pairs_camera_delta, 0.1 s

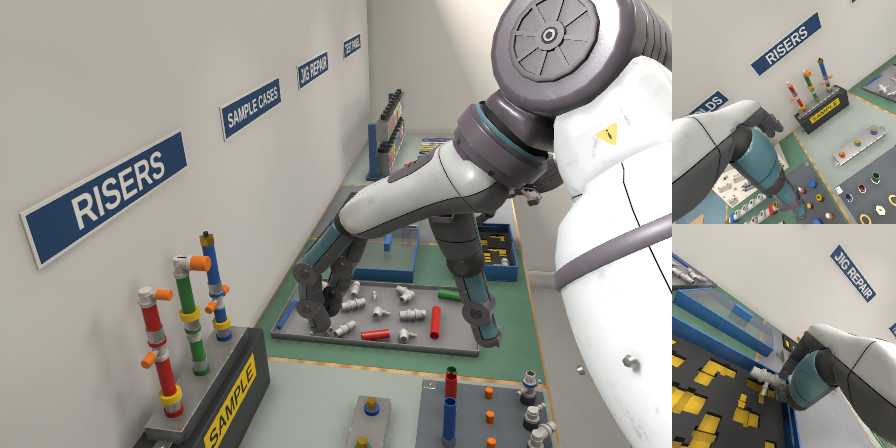R 382 -8 1535, -27 75 60, -88 -44 16, 3, tips 22 41 153, 25 71 155, 9 56 78. L 58 81 464, 6 91 42, 94 9 -32, 119, tips 22 14 152, 30 -130 154, 6 -130 154. Base. Camera 714, -6 -91 -41

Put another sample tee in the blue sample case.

R: position x=-3 y=+8 z=+4 rotation rx=+2.8 ry=-1.2 rz=+0.1 grip=-3 thumb thumb_x=+2 thumb_y=+12 thumb_z=-3 index index_x=+1 index_y=-11 index_z=-4 middle middle_x=+0 middle_y=-1 middle_z=+1 | L: position x=+0 y=+0 z=+0
